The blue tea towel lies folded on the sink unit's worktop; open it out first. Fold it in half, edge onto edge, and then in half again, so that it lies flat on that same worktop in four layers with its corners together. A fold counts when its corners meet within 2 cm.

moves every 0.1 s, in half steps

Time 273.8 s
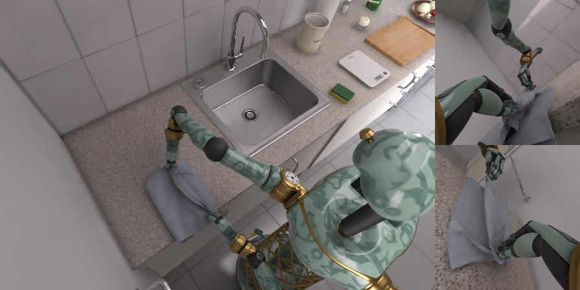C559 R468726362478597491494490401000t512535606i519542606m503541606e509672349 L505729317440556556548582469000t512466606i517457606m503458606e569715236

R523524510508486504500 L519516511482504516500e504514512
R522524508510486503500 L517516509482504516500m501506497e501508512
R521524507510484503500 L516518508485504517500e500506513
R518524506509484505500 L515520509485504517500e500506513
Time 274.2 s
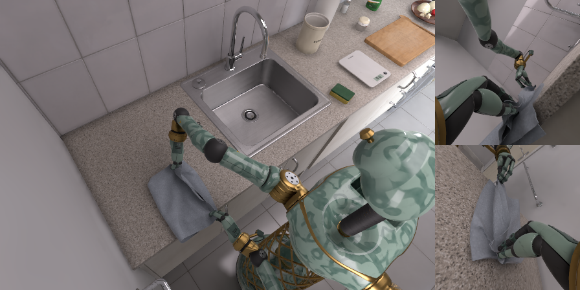C559 R471732365476597495505496400000t512535606i519542606m503541606e508675348 L508733319434555551536583457000t512466606i517457606m504458606e570717237

R516522505509486505500 L515518509484502515500e500506513
R512512503 L512510506490502510500e499504508
hold
R506498498500498500500
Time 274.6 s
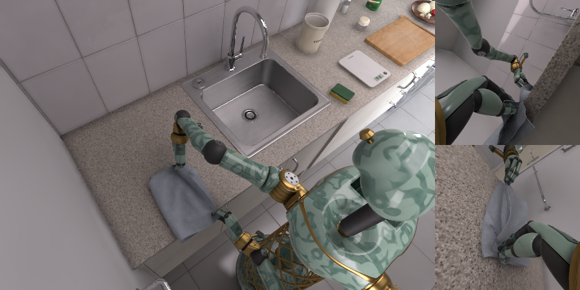C559 R473735366474597497511500401000t512535606i519542606m503541606e508676348 L510736320430553548529582451000t512466606i517457606m504458606e570718238

hold
hold
hold
hold
hold
hold
hold
hold
R506500498
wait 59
Rt502511497i498495498m500499499
Rt501498499i499506500m500508500
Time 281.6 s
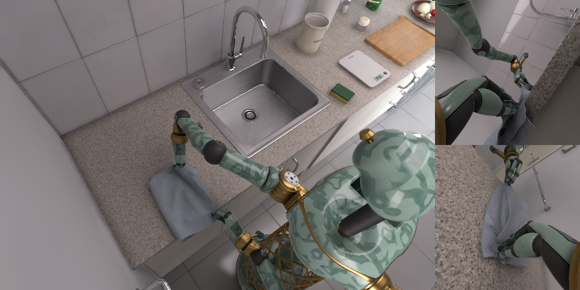C559 R473735366474597497512500401000t512535606i519543606m503541606e508676348 L510736320431553548529582451000t512466606i517457606m504458606e570718238

Rt501489499i499510499m500515500
Rt501485499i499515500m501516500
Rt501486498i499513499m501511499
Rt500493499i500507500m500505499
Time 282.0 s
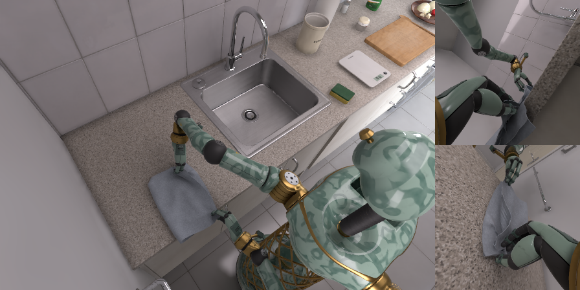C559 R473735366474597497512500401020t513523605i517556605m504557605e508676348 L510736320431553548529582451000t512466606i517457606m504458606e570718238

Rm500501500
hold
hold
R504496499
hold
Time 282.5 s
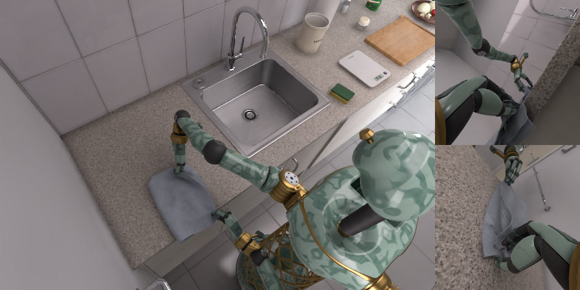C559 R473734366474597497512500401024t513521604i518558605m504558605e508676348 L510736320431553548529582451000t512466606i517457606m504458606e570718238

R506496498
R510496500
R511494501
R514492505
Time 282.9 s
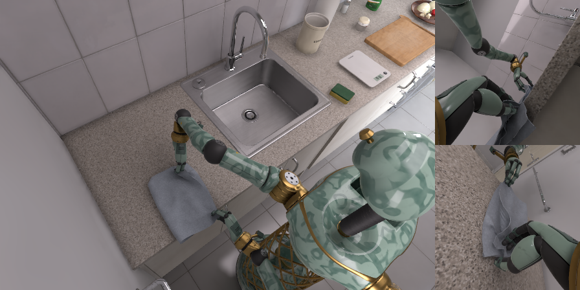C559 R473734366474597497512500401025t513521604i518558605m504558605e508675348 L510736320431553548529582451000t512466606i517457606m504458606e570718238

R519488508
R525480513e508488514
R528472513
R526462510
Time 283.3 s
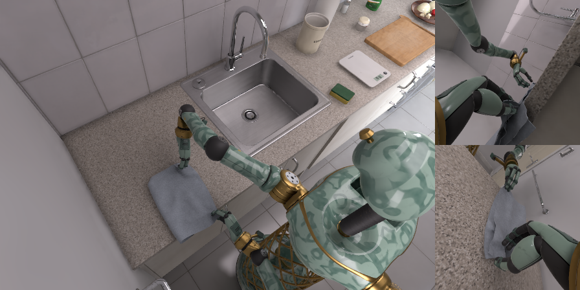C559 R477730369474597497512500401025t513521604i518558605m504558605e509671349 L510736320431553548529582451000t512466606i517457606m504458606e570718238

R522454503e511472504
R514452489e514464499
R506456478e511466491
R504472482e506482495
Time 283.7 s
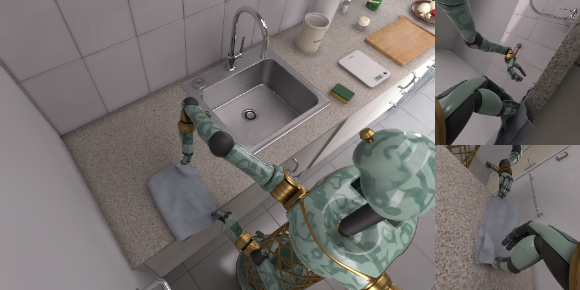C559 R480720368474597497512500401025t513521604i518558605m504558605e512663347 L510736320431553548529582451000t512466606i517457606m504458606e570718238

R504490492
L503500500
R504500499
hold
